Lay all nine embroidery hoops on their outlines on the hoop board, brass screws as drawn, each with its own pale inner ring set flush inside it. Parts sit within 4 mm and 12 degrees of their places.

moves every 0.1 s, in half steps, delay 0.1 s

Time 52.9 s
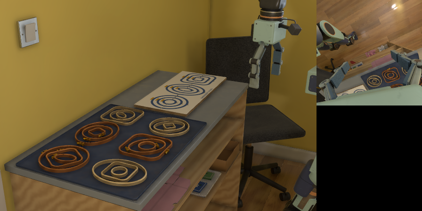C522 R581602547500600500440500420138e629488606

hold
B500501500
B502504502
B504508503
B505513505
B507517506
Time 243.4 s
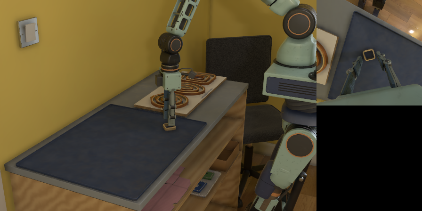C522 R512662614500600499524499403052e553518637

R500516500
R500512500
R500508500
R500504500
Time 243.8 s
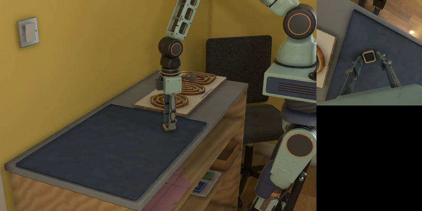C522 R512665614500600499525499403052e552519636

hold
hold
R500500500500500500460
R498500501500500500460
R498500501500500500460
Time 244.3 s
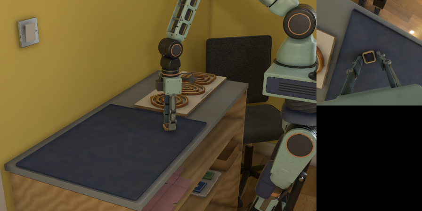C522 R512665614500600499525499403050e552520636

R500500500500500500460
R502500499500500500490
R500500500500500500490
R500500500500500500490
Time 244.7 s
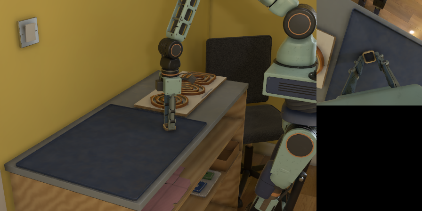C522 R512665614500600499525499403042e552520636

hold
R500500500
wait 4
R500486500
R501470502
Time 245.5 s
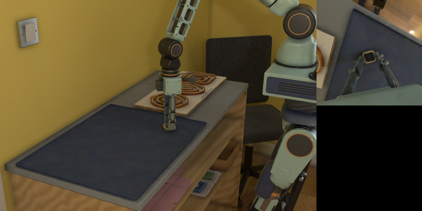C522 R512665614500600499525499403042e552519636

R506452517502502499500
R512442536500506500500
R519452566499510498500
R525470593499514498500
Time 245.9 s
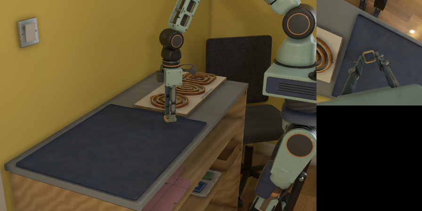C522 R514654619499600500522500402042e561511641

R529486604499516498500
R531494608500516500500e542492559
R531498608500516500500
R530500606502516499500
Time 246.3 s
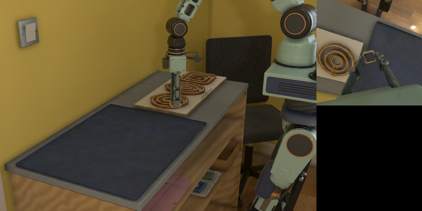C522 R520651642500600499511499401042e570509653

R530500606502516499500
R529500604502514499500
R531500608502514499500
R532502606500516500500
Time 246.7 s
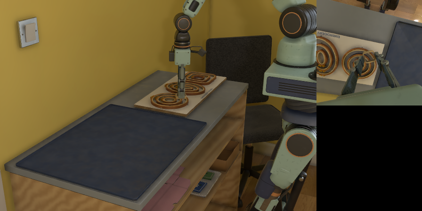C522 R526651665500600499499499400042e578510663

R530500606500516500500
R530500606502516499500e539516547
R529500604502516499500e539520545
R530500606501516502500e537522540
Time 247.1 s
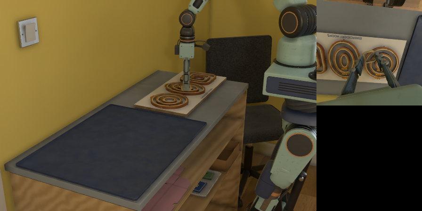C522 R533652688500600499487499401042e587514674

R531500608501516502500e533522537
R532500606502514499500e529526536
R530500606502514499500
R530500606502516499500
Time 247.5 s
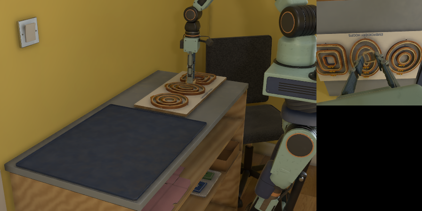C522 R539651711500600499476499403042e594520682

R530500606502516499500
R529502604503516501500
R528504601503514501500
R526508591503514501500
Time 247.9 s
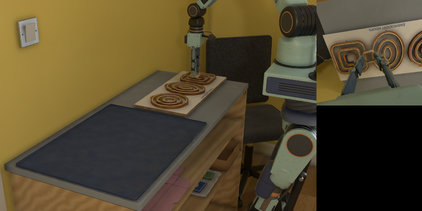C522 R545652734500600499465499406042e598529689

R523514577502512499500
R517520556502508499500
R508522533
R504520516503502501500
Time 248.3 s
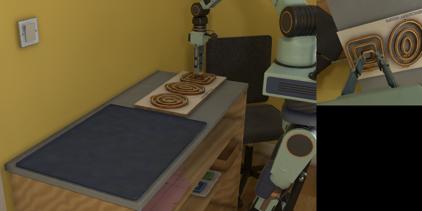C522 R550655749500600500458500409042e598538694

hold
R500502500500500500500
hold
hold
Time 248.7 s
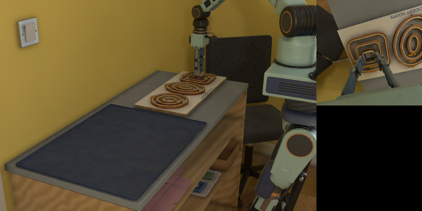C522 R550657750500600500457500410042e598538694

hold
R500506500
R498512501498502501500
R498514501
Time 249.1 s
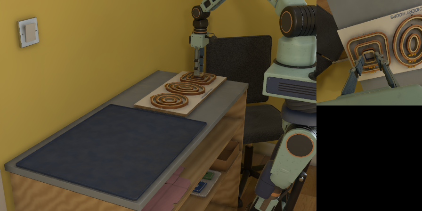C522 R550658750499600499457499410042e598540695

R500512500
R500508500
R499508498
R500508500
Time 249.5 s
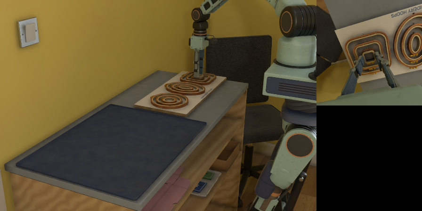C522 R549660750499600499457499410042e598541695

hold
hold
R500502500500500500510
R500500500500500500507
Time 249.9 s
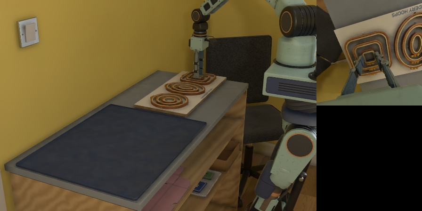C522 R550661750499600499457499410042e597542695

R500500500
hold
hold
hold
R500490500
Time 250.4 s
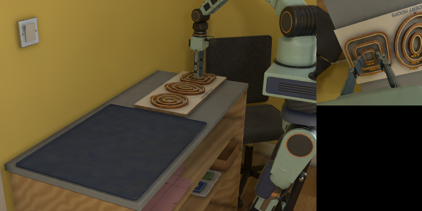C522 R550661750499600499457499410049e597542695

R500476500500500500540
R502458499500500500540e517474494
R507440497500500500540
R520426490500500500540
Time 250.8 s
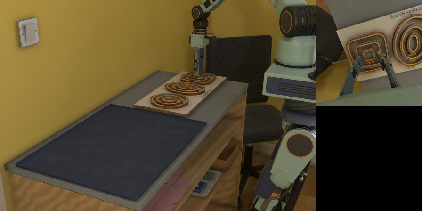C522 R550654750499600499457499410067e600536694

R530420484500500500540
R538426481500500500540
R540440481499500498537
R536454482
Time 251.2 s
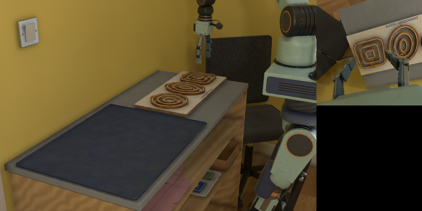C522 R557639746499600500457500410122e607522688

R530466484
R524480489
R514488492
hold
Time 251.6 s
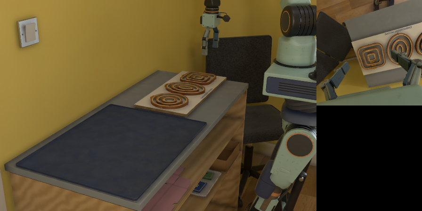C522 R563632743500600500457500410138e610516684

R502498499
hold
hold
hold
